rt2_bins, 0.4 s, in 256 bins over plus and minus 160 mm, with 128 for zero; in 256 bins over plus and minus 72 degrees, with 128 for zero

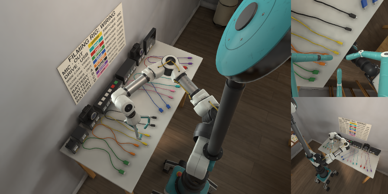R 405 -33 110, -34 -2 -94, -94 -4 34, 45, tips 0 -29 167, 25 14 168, -25 14 168. Base. Camera 144 426 1367, 25 -47 -85, -88 -47 0

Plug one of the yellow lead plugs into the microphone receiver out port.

0 126 132 98 128 131 140 190 128 128 128 128 128 128 128 128 128 128 128 128
